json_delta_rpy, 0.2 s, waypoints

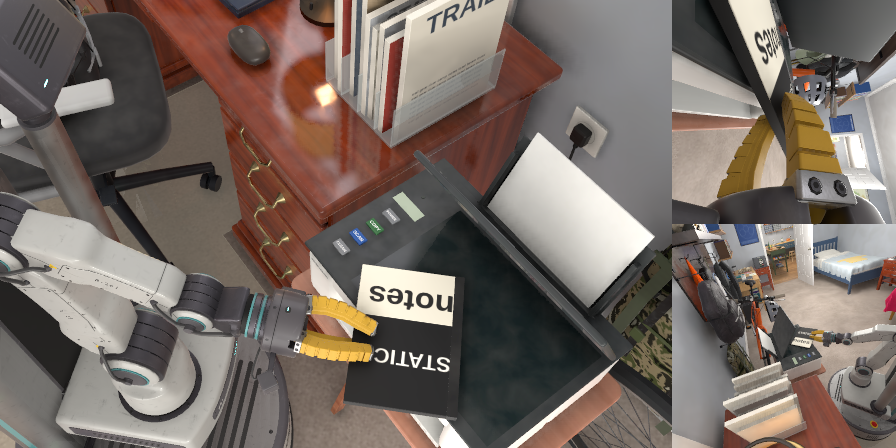R 437 -9 73, 99 -2 -15, 15 -1 99, 18. Camera 451 -405 998, -8 53 -84, 99 16 0

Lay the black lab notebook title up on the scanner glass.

{"arm": {"position": {"x": 0.3, "y": -0.8, "z": -3.8}, "rotation": {"roll": -0.1, "pitch": 0.7, "yaw": 0.0}, "grip": 0.56}}
